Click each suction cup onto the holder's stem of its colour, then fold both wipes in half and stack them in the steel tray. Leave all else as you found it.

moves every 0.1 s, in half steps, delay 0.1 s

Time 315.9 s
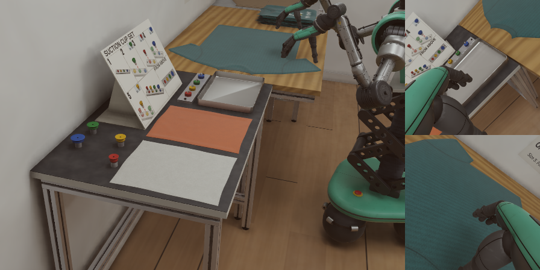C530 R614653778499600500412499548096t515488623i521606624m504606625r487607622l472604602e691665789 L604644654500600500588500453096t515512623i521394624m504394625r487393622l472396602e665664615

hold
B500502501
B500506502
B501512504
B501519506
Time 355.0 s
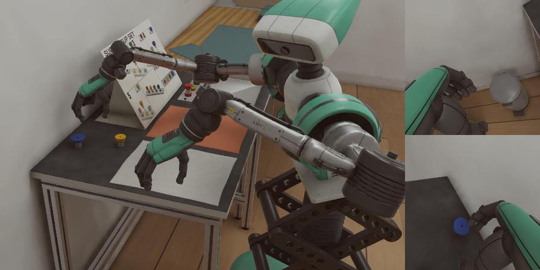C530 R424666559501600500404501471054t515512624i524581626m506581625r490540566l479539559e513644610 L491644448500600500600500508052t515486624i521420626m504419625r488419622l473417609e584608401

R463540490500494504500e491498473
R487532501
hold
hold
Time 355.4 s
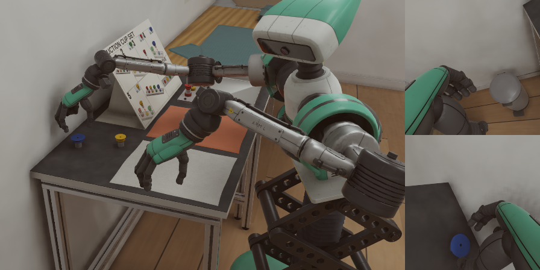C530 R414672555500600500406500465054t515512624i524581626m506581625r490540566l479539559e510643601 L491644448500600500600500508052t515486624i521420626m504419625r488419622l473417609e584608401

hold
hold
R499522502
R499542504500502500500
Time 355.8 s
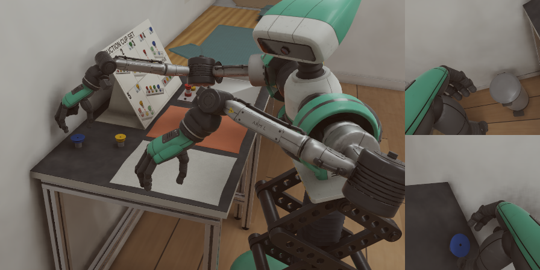C530 R414673555500600500406500465054t515512624i524581626m506581625r490540566l479539559e510643602 L491644448500600500600500508052t515486624i521420626m504419625r488419622l473417609e584608401

R500556504
R500546500
R502530501
R500510500
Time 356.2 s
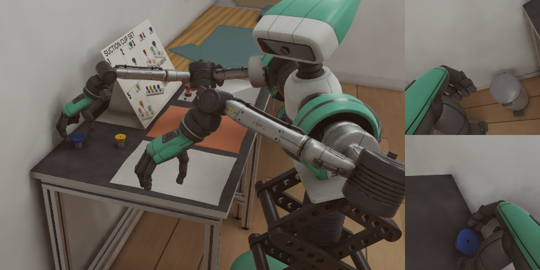C530 R414682556500600500406500466054t515512624i524581626m506581625r490540566l479539559e511647602 L491644448500600500600500508052t515486624i521420626m504419625r488419622l473417609e584608401

R500500500500500500500
hold
hold
hold
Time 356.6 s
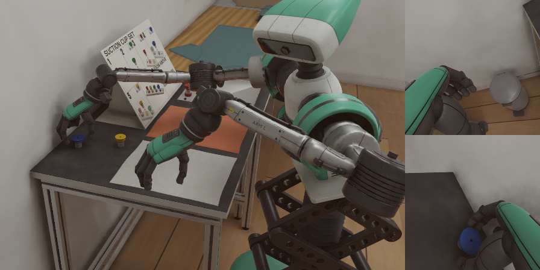C530 R413683556500600500406500466054t515512624i524581626m506581625r490540566l479539559e511648602 L491644448500600500600500508052t515486624i521420626m504419625r488419622l473417609e584608401

Rt500503500i500497500m500497500
Rt500505500i500495500m500495500
Ri500495500m500495500
Rt500504500i500494500m500495500
Rt500504500i500494500m500495500
Rt500504500i500494500m500495500
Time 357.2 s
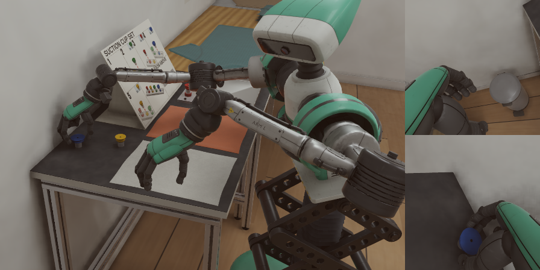C530 R413683555500600500406500466044t515517624i524575626m506575625r490540566l479539559e511648602 L491644448500600500600500508052t515486624i521420626m504419625r488419622l473417609e584608401

Rt500504500i500494500m500495500
Rt500502500i500498500m500499500
Rt501511498i499495498m500496498r500500498l500501498
Rt502518496i499492498m500493497r500500497l501500497
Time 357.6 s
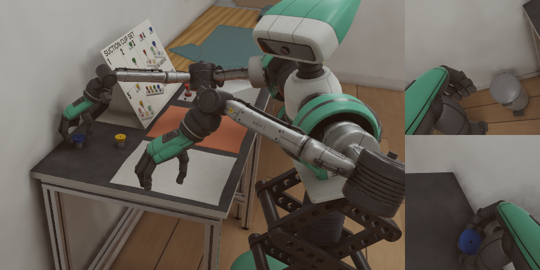C530 R413683555500600500406500466038t515519625i524570626m506572626r490540566l479539559e511648602 L491644448500600500600500508052t515486624i521420626m504419625r488419622l473417609e584608401

Rt502520496i499491498m500491497r500500497l501500497
Rt501520496i499489498m500490498r500500497l501501497
Rm499490497r500500497l501500498
Rm499490497r500500497l500500498
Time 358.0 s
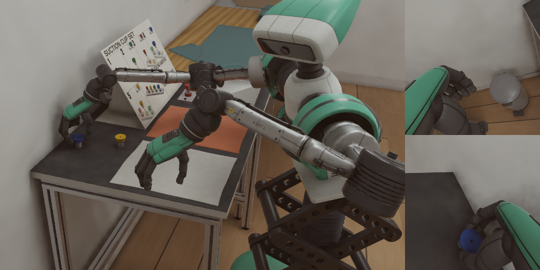C530 R413683556500600500406500466032t515523624i524569625m507570625r490540562l479540555e511648602 L491644448500600500600500508052t515486624i521420626m504419625r488419622l473417609e584608401

Rr500500497l500500498
hold
R502484501t502518495r500501498l500501498
R500458500
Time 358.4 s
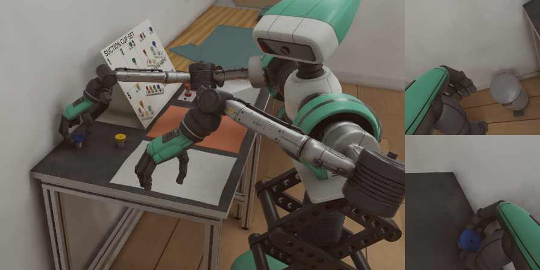C530 R414683556500600500406500466031t515523624i524568625m506569625r490540559l479540553e511648602 L491644448500600500600500508052t515486624i521420626m504419625r488419622l473417609e584608401

R507428503
R519408505500504500500r499501498l500501499
R546416513500508500500
R578442521501512498500
